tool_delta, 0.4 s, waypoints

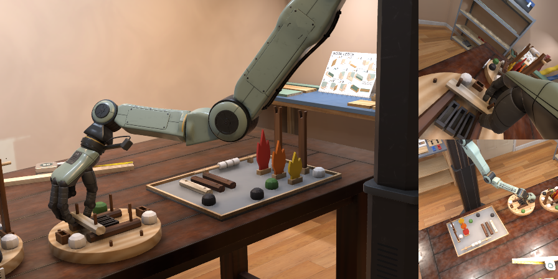R -356 524 1361, -1 100 -1, -76 -1 -65, 31, tips 19 31 148, 31 80 150, 8 80 150, -14 48 73. Base. Camera 1504, -1 25 97, 100 5 0

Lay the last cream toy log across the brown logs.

R500500488500500500501t500501500i500500500m500501500r500500503
